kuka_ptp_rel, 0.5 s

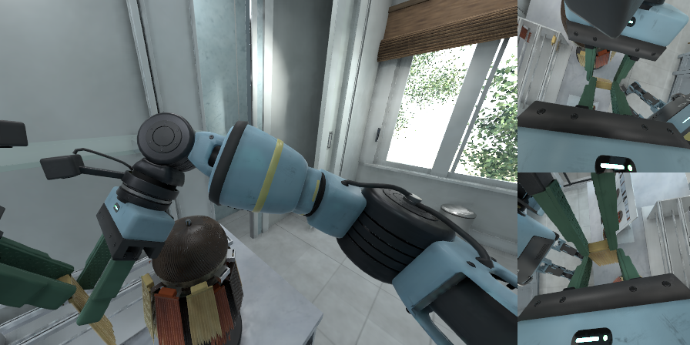R joints 128 -6 -72 72 125 -85 -49, 376 186 382, -43 45 -78, 72 69 -1, 46. L joints 147 64 -72 131 117 -87 -151, 362 201 418, 32 -34 -88, -72 -69 0, 27. Torso joints 388. Base. Camera 214 -7 592, 94 -7 -34, -7 -100 0

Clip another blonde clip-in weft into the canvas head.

R: PTP_REL {A1 -0.11, A2 0.15, A3 0.06, A4 0.21, A5 -0.05, A6 0.14, A7 -0.04}
R: GRIP(33.6)
L: PTP_REL {A1 -0.09, A2 -0.12, A3 0.00, A4 -0.11, A5 -0.03, A6 -0.06, A7 -0.06}
L: GRIP(41.8)
